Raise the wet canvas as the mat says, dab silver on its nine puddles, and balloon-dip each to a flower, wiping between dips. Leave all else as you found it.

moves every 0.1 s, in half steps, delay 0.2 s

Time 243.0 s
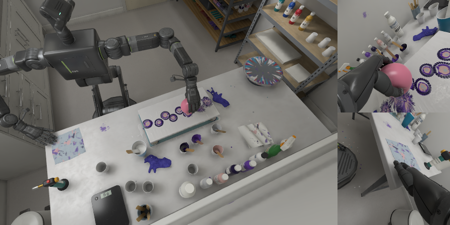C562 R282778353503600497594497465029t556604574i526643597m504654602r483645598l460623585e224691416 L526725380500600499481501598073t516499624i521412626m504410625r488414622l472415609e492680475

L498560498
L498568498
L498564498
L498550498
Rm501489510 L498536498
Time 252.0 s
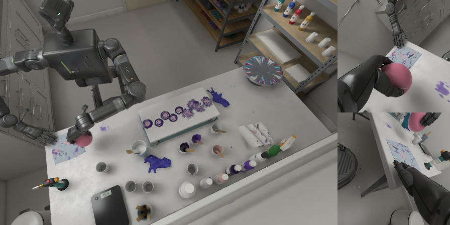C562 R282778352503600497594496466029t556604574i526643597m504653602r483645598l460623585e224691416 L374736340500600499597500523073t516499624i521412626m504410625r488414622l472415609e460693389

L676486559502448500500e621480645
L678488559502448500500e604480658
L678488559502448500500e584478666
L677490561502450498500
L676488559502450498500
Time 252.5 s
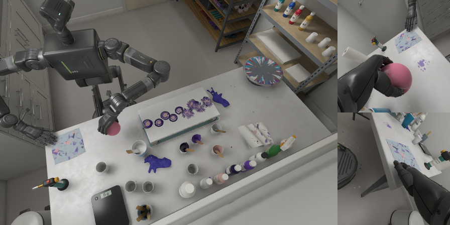C562 R282778352503600497594496466029t556604574i526643597m504653602r483645598l460623585e224691416 L411733353499600499581501559073t516499624i521412626m504410625r488414622l472415609e485689416

L676488559500450498500
L674488556500448498500
L676488559500448498500
L674486556502448500500
Rm501489511 L676486557502448500500
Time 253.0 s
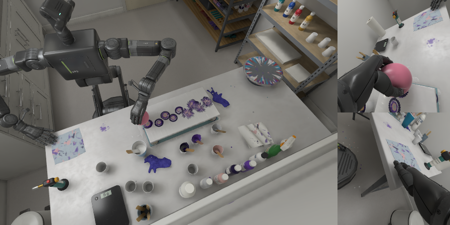C562 R282778353503600497594496466029t556604574i526643597m503653602r483645598l460623585e224691416 L457730369500600499546501589073t516499624i521412626m504410625r488414622l472415609e494682463

L674486556502448500500e479484583
L672486556500450498500e480492569
L664484554500452498500
L634484544500460498500
Rm502488512 L597490532502470498500
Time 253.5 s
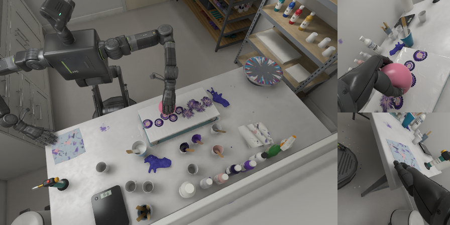C562 R282778353503600497594497466029t556604574i526643597m503653602r483645598l460623585e224691416 L495727381499600499509501600073t516499624i521412626m504410625r488414622l472415609e490678480

L550494514502484498500
L520496502
hold
Rm502489511
hold
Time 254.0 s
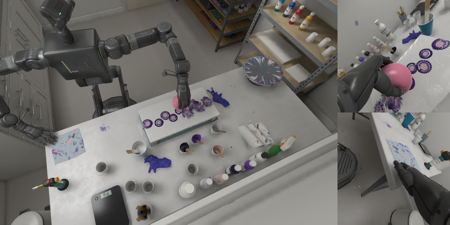C562 R282778353503600497594497466029t556604574i526643597m504653602r483645598l460623585e224691416 L512725387500600500491500600073t516499624i521412626m504410625r488414622l472415609e489677485

hold
L498498498500500500500
L497498495
L495500495
hold
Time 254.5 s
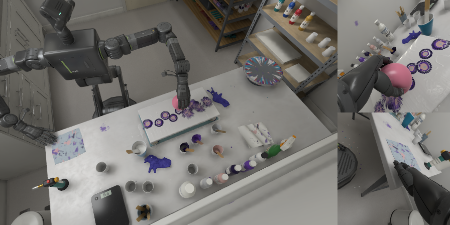C562 R282778353503600497594497465029t556604574i526643597m504653602r483645598l460623585e224691416 L512725387500600500491500600073t516499624i521412626m504410625r488414622l472415609e489677485

hold
hold
L499512496
L499528496
L501550496
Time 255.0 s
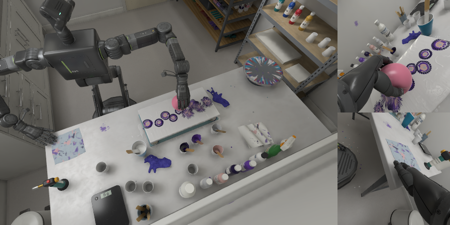C562 R282778353503600497594497465029t556604574i526643597m504653602r483645598l460623585e224691416 L511726387500600500491500600073t516499624i521412626m504410625r488414622l472415609e489677485

L500564498
Rm502488511 L500566498
L498560498
L499544496
L498530498
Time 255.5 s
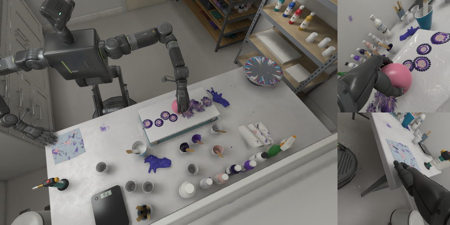C562 R282778352503600497594497465029t556604574i526643597m504653602r483645598l460623585e224691416 L512738387500600500492500600073t516499624i521412626m504410625r488414622l472415609e489677484

L498510500
Rm501489511 L498496500
L498474498
L498456498
L495438497
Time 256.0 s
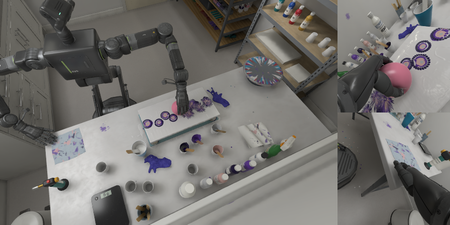C562 R282778353503600497594497465029t556604574i526643597m504653602r483645598l460623585e224691416 L512741386500600500491500600073t516499624i521412626m504410625r488414622l472415609e490677483

L487428495500504500500e496504511
Rm502489511 L456440487500510500500e500510502
L421460478500520500500e500504498
L384484466500528500500e505500485
L363498462500534500500e509504477
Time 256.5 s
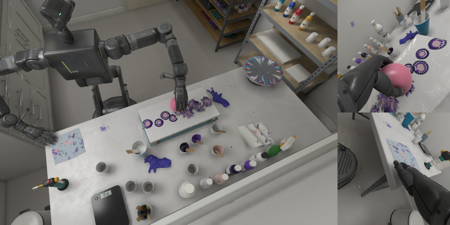C562 R282778353503600497594497465029t556604574i526643597m504653602r483645598l460623585e224691416 L507729385500600500495500600073t516499624i521412626m504410625r488414622l472415609e489678484

L351502459500536500500
L349502461500536500500
L347502460502536502500
L349500461500536502500
L351500461500536502500
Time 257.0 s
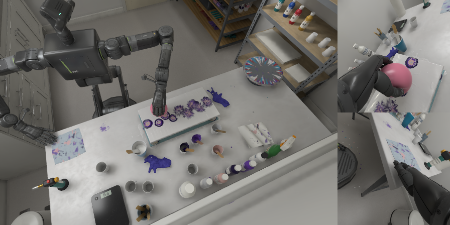C562 R282778353503600497594497465029t556604574i526643597m505653602r483645598l460623585e224691416 L470728376501600500526500597073t516499624i521412626m504410625r488414622l472415609e492679475

L349500461500538500500
Rm501489511 L349500459502538500500e509522379
L349498459500538500500e499516367
L351498459500536500500e488516361
L351500461500536500500e473518354
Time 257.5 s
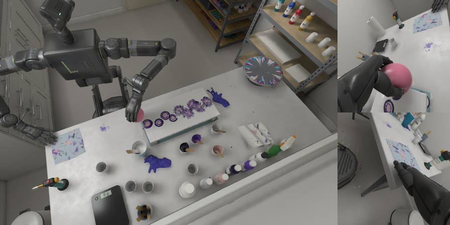C562 R282778352503600497594497465029t556604574i526643597m505653602r483645598l460623585e224691416 L438728368500600500551500586073t516499624i521412626m504410625r488414622l472415609e495683456

L351500461500536502500e460518355
L351500461500536502500
L351500461500536502500
L351498461500536500500
L351500461500536500500e402506370
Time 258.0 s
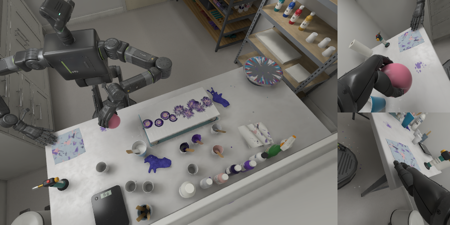C562 R282778352503600497594496466029t556604574i526643597m505654602r483645598l460623585e224691416 L402728359500600500574500567073t516499624i521412626m504410625r488414622l472415609e487687421

L350500463500536500500e394502382
L350500463498536502500e383502394
Rm500488511 L350498463498538502500e373504404
L352498463500536502500e366504417
Rm499488511 L354502464500536502500e363508433
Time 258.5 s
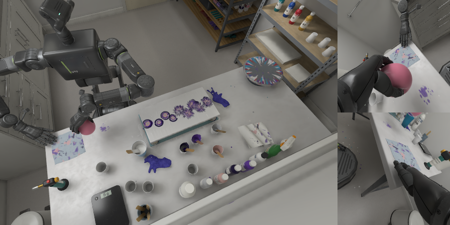C562 R282778352503600497594496466029t556604574i526643597m505654602r483645598l460623585e224691416 L366729350501600500591499542073t516499624i521412626m504410625r488414622l472415609e463689391

Rm499488512 L360520465500536502500e358516446
L370540467498538502500e361528463
L386572470498536502500e370534477
L401588475498534502500e380532489
L427584479500526502500e402530498
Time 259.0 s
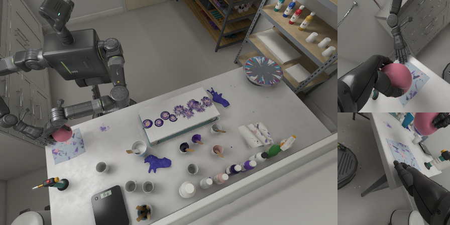C562 R282779352503600497594496466029t556604574i526643597m505654601r483645598l460623585e224691416 L330736342501600500600499509073t516499624i521412626m504410625r488414622l472415609e424693374

Rm499487513 L452560486500520502500
L477532491
hold
Rm499487513
hold
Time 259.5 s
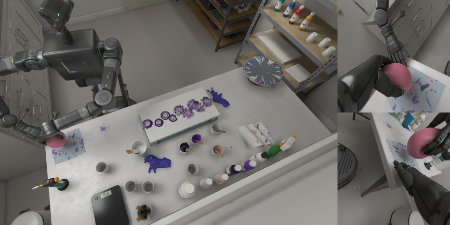C562 R282778352503600497594496466029t556604574i526643597m505654601r483645598l460623585e224691416 L319749339500600501600500495073t516499624i521412626m504410625r488414622l472415609e409698374

L502500500
hold
hold
L504500501
hold
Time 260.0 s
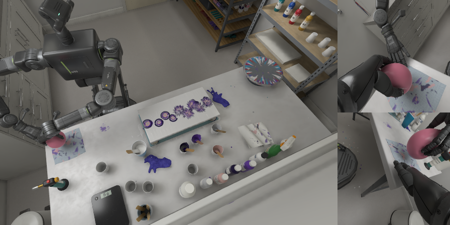C562 R282778352503600497594496466029t556604574i526643597m504653602r483645598l460623585e224691416 L319749339500600500600500495073t516499624i521412626m504410625r488414622l472415609e409698374

hold
L502498502
hold
L502498500
L502500498
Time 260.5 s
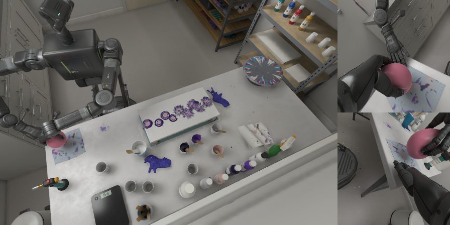C562 R282778352503600497594496466029t556604574i526643597m504653602r483645598l460623585e224691416 L319749339500600500600500495073t516499624i521412626m504410625r488414622l472415609e410698374

L502510498
L500526498
L501548496
L503560495
L518556493
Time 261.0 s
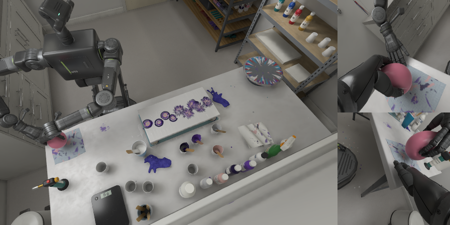C562 R282778352503600497594496466029t556604574i526643597m504653602r483645598l460623585e224691416 L319753338500600500600500495073t516499624i521412626m504410625r488414622l472415609e409701375

L535538489
L565520483
L586508477e561502502
L599502474e569496502
Rm500487512 L595494475
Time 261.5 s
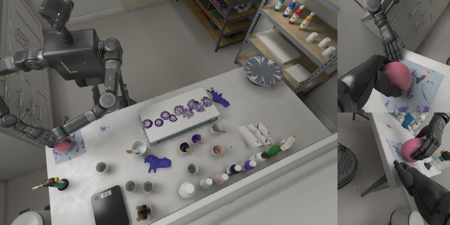C562 R282778352503600497594496466029t556604574i526643597m504654602r483645598l460623585e224691416 L328761336499600500600501495073t516499624i521411625m504410625r488414622l472415609e415706376

L565480483m500503500
L528464493
L470464508
L422474521
L394492529t500493501
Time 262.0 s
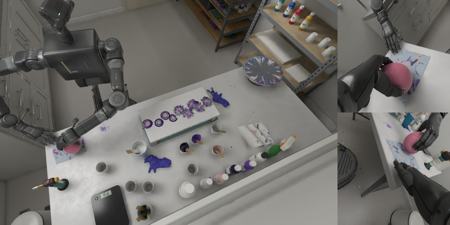C562 R282778352503600497594496466029t556604574i526643597m504653602r483645598l460623585e224691416 L339756332500600500600500495072t516499624i521412626m504411625r488414622l472415609e424703376

L396506528e417494495
L428524520
L469534510
L519532496
L556520487
